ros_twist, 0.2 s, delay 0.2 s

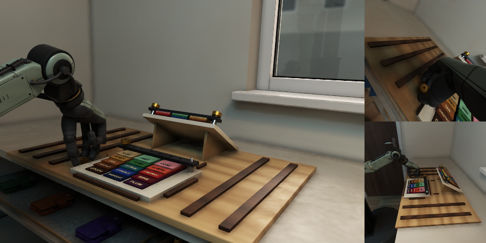R 448 -65 36, 0 0 -100, 100 6 0, 34, tips 19 30 149, 30 83 150, 8 83 150, -13 49 79. Camera -167 -533 277, 93 31 -20, 32 -95 3

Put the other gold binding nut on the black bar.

twist: {linear: {x: 0.000, y: 0.000, z: 0.000}, angular: {x: 0.00, y: 0.00, z: 0.00}}
gripper: {position: 0.019}
thumb: {thumb_x: 0.000, thumb_y: 0.008, thumb_z: 0.000}
index: {index_x: 0.000, index_y: -0.013, index_z: 0.000}
middle: {middle_x: 0.000, middle_y: -0.010, middle_z: 0.000}
ring: {ring_x: 0.000, ring_y: 0.000, ring_z: 0.000}
